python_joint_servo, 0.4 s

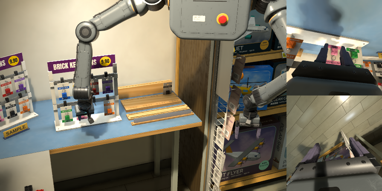R joints -46 26 -22 102 0 -50 34, 49 -240 27, 0 0 -100, 0 100 0, 94. L joints -30 66 -73 68 50 -12 108, 47 636 74, 54 28 -80, -47 88 -1, 40. Torso joints 674. Base. Camera -1506 30 992, 89 16 -44, 17 -99 -1
right.servo_j([-0.808, 0.450, -0.392, 1.777, -0.003, -0.879, 0.592])
right.gripper.move(0.094)
left.servo_j([-0.524, 1.149, -1.272, 1.179, 0.865, -0.203, 1.885])
left.gripper.move(0.040)
torso.move(0.674)
base.move(0.000, 0.000, 0.000)

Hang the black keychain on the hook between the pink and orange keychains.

right.servo_j([-0.807, 0.449, -0.393, 1.773, -0.003, -0.877, 0.592])
left.servo_j([-0.488, 1.136, -1.318, 1.429, 0.938, -0.380, 1.677])
torso.move(0.675)
